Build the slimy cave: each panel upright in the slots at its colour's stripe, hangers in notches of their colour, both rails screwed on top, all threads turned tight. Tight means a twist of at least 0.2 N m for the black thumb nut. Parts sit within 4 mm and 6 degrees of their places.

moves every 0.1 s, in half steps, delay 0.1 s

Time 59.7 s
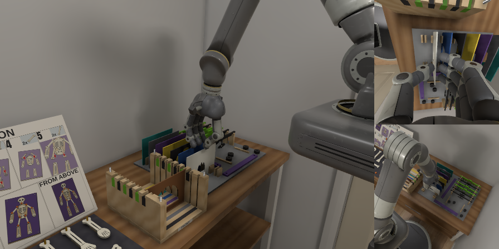C520 R518604486491599508424488564009t500483676i530515678m500515678r470515678e564448456

hold
hold
R500508500
R499518502500498500500
R499524502
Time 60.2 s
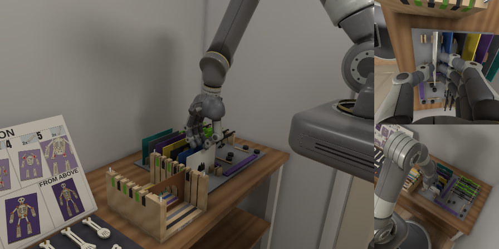C520 R518607486491599508424488564009t500483676i530515678m500515678r470515678e563449457

R499526502
R500522500
R500520500
hold
hold
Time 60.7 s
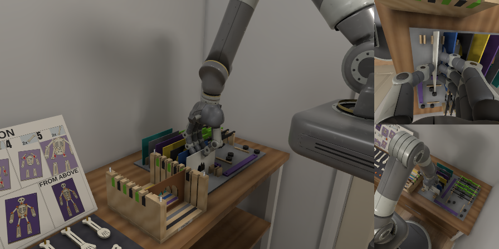C520 R518611486491599508424488564009t500483676i530515678m500515678r470515678e559453459

hold
hold
hold
R500502500t500504500i500495500m500495500r500496500
hold
Rt500504500i500495500r500496500
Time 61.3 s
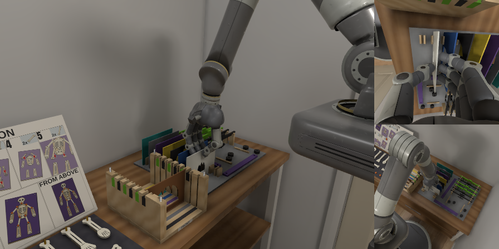C520 R518612486491599508424488564004t500485676i530512678m500512678r470512678e559453459

Rt500504500i500495500m500495500r500496500
Rt500499500r500496500
Rt500502499i500499499m500499499r500499500
Rt500508497i500497498m500497498r500498499
Rt500514494i500495497m500496497r500496498
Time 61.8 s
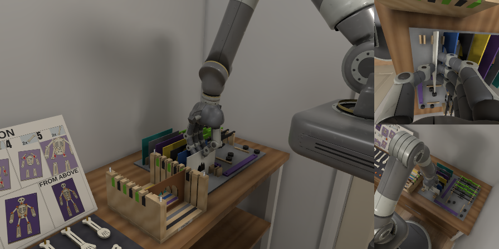C520 R518611486491599508424488564000t500486676i530509678m500509678r470509678e559453459

Rt500514493i500494497m500494497r500495497
Rt500514494i500493497m500493497r500494497
Rt500513494
R500490500
R500470500
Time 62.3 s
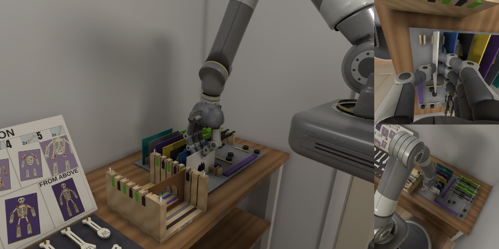C520 R518611486491599508424488564000t500488675i530509678m500509677r470509677e560452459

R502444501
R500418500
R500404500
R501400498
R499406497
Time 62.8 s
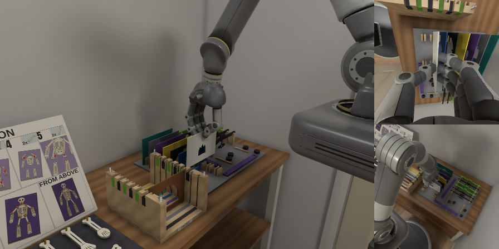C520 R518589486490599508424487564000t500488675i530509678m500509677r470509677e574440450

R493412496
R477430486
R453460469
R431484455e476506496
R419496447499502497500
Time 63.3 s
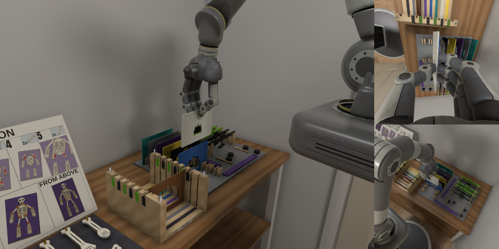C520 R506574478491599508424488564000t500488675i530509678m500509677r470509677e578436442

R417500445
R416500442
R416500442
R415500444
R417500445
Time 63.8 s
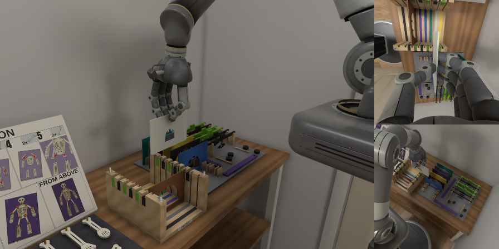C520 R486574464492599508424489565000t500488675i530509678m500509677r470509677e564441440

R420500443499502502500
R430506451
R450518466
R472528482
R489530494
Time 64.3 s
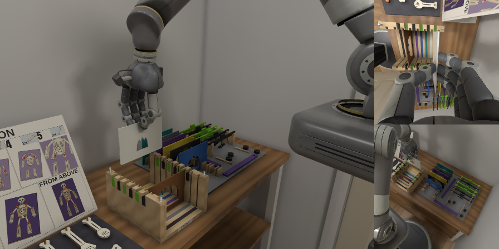C520 R469577453492599508425489565000t500488675i530509678m500509677r470509677e552447438

R498524499
R502512501500500500500
hold
hold
hold
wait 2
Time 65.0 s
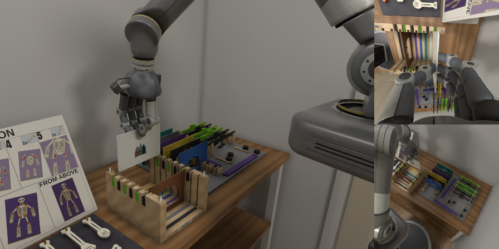C520 R469581453492599507425489565000t500488675i530509678m500509677r470509677e550448439

hold
R506502494
R511506491501502503500
R511510493
R505512497
R501514498
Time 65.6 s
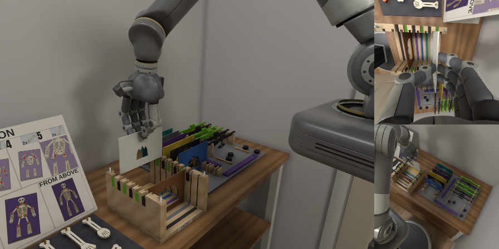C520 R471583451491599508426488566000t500488675i530509678m500509677r470509677e551448438

R500514500
hold
hold
hold
R500520500
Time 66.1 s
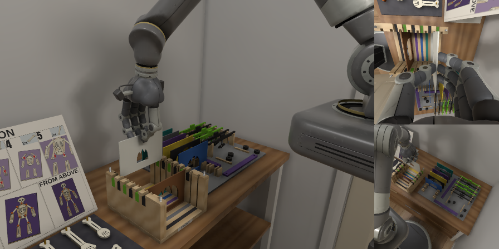C520 R471585451491599508426488566000t500488675i530509678m500509677r470509677e550449438

R500542500
R500568500
R500582500
R500580500
R500568500
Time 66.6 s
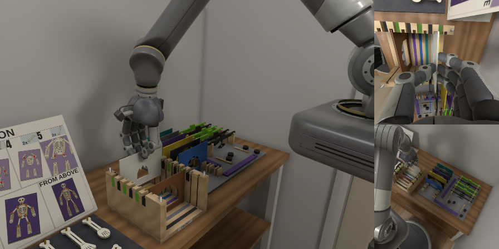C520 R471602451491599508426488566000t500488675i530509678m500509677r470509677e540458440

R503550499
R502530501
R500512500
hold
R500500500
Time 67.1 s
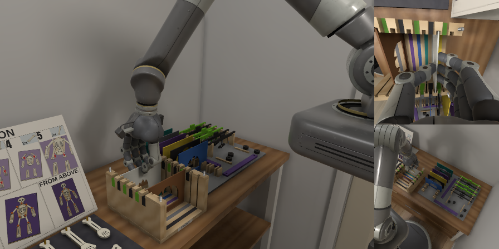C520 R471610451491599508426488566000t500488675i530509678m500509677r470509677e536462440

hold
Rt500509496i500495498m500495498r500495498
Rt500503499i500498500m500498500r500498500
Rt500499500i500501500m500501500r500501500
Rt500498500i500502500m500502500r500502500
Rt500497500i500503500m500503500r500503500
hold
Ri500502500m500502500r500502500
Ri500503500m500502500r500502500
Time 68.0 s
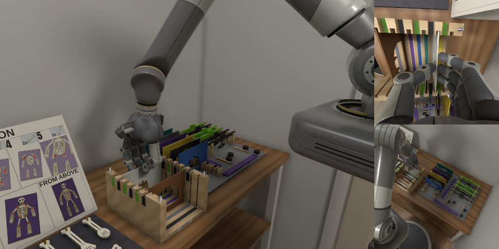C520 R471610451491599508426488566006t500484676i530513678m500513678r470513678e536462440

Rt500499500m500502500
Rm500502500
Rr500501500
R500498500
hold
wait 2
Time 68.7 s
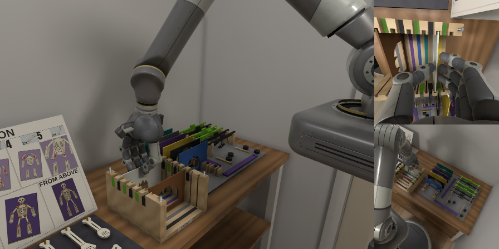C520 R471610451491599508426488566008t500483676i530515678m500515678r470515678e536462440

hold
R502480501
R504458501e526476505
R511446510e537466508
R523446525e543464510
R544464544e545468522
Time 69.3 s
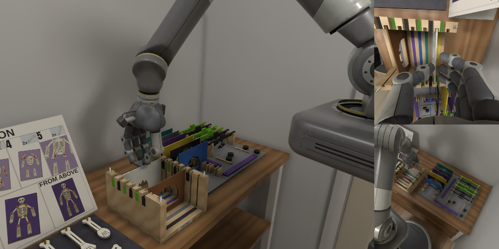C520 R473600454490599508426487566008t500483676i530515678m500515678r470515678e543455442

R565486564500498500500
R574498576
R576500576
R576500576
R576500576501498498500
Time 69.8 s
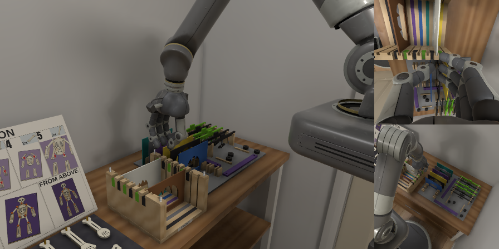C520 R493598473490599508425487565008t500483676i530515678m500515678r470515678e556450451

R576500576
R572502573
R560510558
R545520543498498499500
R523528525
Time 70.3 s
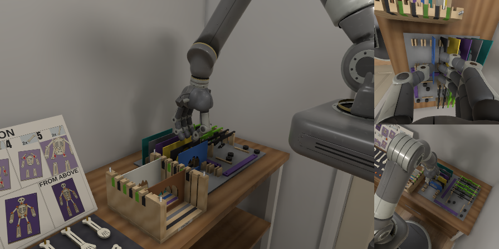C520 R510600490490599507424488564008t500483676i530515678m500515678r470515678e566449461

R507528511
R500518500
hold
hold
hold
